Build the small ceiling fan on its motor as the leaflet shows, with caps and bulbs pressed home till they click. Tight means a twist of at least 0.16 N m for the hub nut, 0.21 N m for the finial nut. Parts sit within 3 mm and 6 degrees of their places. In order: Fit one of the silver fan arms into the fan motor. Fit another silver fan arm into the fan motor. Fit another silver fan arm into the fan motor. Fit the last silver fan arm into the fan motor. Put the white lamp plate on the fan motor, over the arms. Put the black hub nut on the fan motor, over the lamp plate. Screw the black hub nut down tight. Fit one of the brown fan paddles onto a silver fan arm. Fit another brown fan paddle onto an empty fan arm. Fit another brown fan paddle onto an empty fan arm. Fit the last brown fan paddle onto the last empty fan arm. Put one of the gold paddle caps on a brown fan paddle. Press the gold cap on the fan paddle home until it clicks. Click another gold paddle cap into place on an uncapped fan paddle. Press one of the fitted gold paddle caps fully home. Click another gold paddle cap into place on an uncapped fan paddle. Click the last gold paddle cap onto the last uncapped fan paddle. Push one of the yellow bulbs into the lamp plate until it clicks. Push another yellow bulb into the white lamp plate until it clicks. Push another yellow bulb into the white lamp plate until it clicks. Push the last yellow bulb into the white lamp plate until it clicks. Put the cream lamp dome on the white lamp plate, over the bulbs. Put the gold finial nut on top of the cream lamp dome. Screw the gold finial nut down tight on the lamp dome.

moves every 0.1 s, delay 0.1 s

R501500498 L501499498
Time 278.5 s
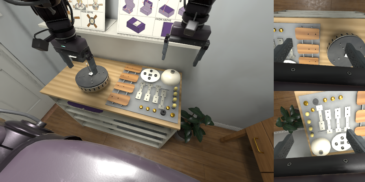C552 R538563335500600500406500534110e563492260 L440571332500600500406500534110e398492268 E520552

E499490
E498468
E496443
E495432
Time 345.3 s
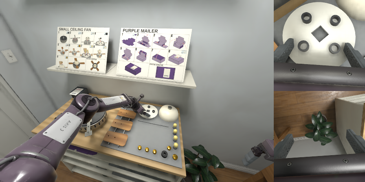C534 R611610284500600500405500532110e620526212 L513659404555576533551500414104e444569318 E519534

L499499498500500500460
L499499498500500500460
L499499499500500500460
hold
L499499498500500500460
L499499498500500500460
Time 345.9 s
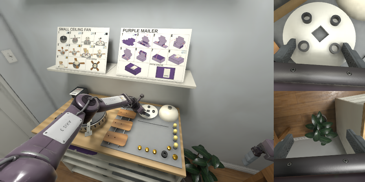C534 R611610284500600500405500532110e620526212 L513659404555576533551500414089e444569318 E519534

L499499498500500500490
L499499499500500500490
L499499499500500500490
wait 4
L499494498
L498488498
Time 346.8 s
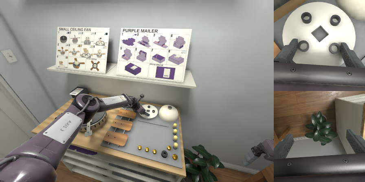C534 R611610285500600500405500532110e620526212 L513659404555577533552500414087e444569318 E519534

L498482499
L497480498
L493480496
L488481494
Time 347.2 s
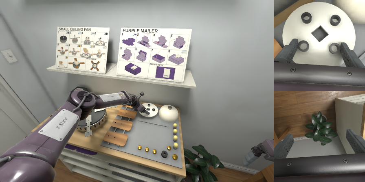C534 R611610284500600500405500532110e620526212 L513653403555577533552500414087e441564319 E519534

L479479490501501498500
L468477485
L456475481501501498500
L449474478501502498500e445486482
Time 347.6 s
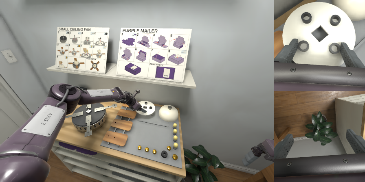C534 R611611284500600500405500532110e619526212 L504644399556576534551500414087e427556318 E519534

L445472479501502498500
L445469483500503499500e454491475
L445468486499504500500e462492475
L446467488499504501500
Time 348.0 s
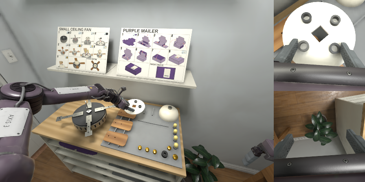C534 R611610285500600500405500532110e620526212 L481632391559574533548501413087e404550307 E519534

L447465489499504501500
L447465490499504501500e479497479
L445466491499505502500
L443468492499505502500
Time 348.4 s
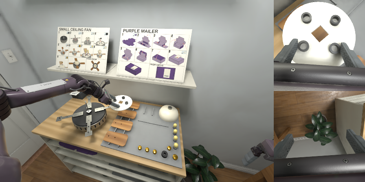C534 R611611285500600500405500532110e620526212 L458618386559575528543500410087e390547296 E519534

L441472494500504501500
L440479494500503501500
L438485494499503501500
L437492495499502500500
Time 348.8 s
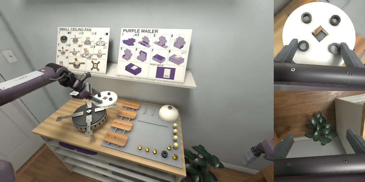C534 R611611285500600500405500532110e620526213 L432607383559577524537501407087e385545289 E519534

L442499496500502499500
L449504497
L464504498
L478502499501500500500
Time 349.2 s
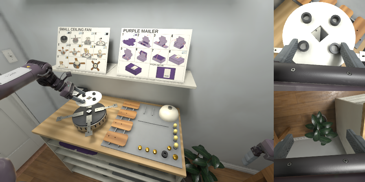C534 R612610285500600500405500532110e620526213 L407606382561576521534499406087e388543292 E519534

L491501499
L498499498
hold
hold
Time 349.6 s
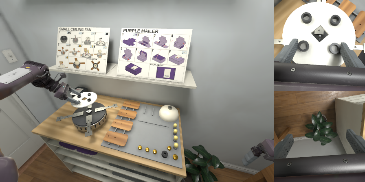C534 R612611285500600500405500532110e620526212 L401608382561576522534500406087e389543294 E519534

hold
hold
L502498498
hold
L502497498
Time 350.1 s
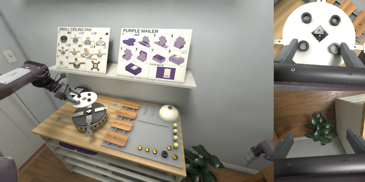C534 R611610285500600500405500532110e620526212 L401608382561576522534500406087e389543294 E519534

hold
hold
hold
L501505498
L501512498
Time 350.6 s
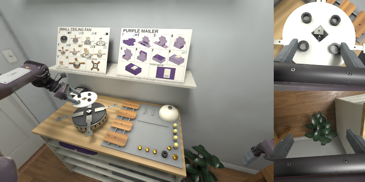C534 R611610285500600500405500532110e620526212 L401607382561576522534500406087e389543294 E519534

L501519498
L501523498
L501525498
L500525498
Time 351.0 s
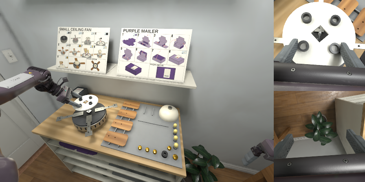C534 R611610285500600500405500532110e620526212 L402616382561576522534500406087e388546294 E519534

L501525498
L501524498
L501523498
L501521498
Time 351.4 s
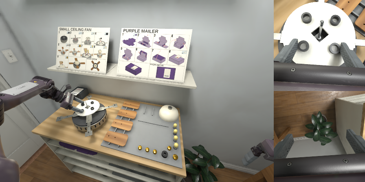C534 R611610285500600500405500532110e620526212 L402628382561576522534500406087e388551294 E519534

L501512498
hold
hold
hold
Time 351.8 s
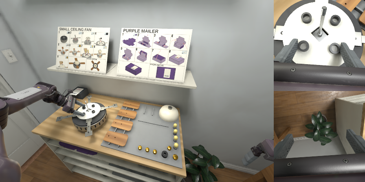C534 R612610285500600500405500532110e620526212 L402634381561576522534500406087e388554294 E519534

hold
L500499499
L500500499
L501503499
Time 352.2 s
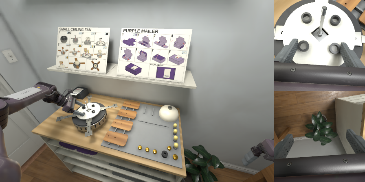C534 R611610285500600500405500532110e620526212 L401634382561576522534500406087e388554294 E519534

L501505498
L500503498
hold
hold
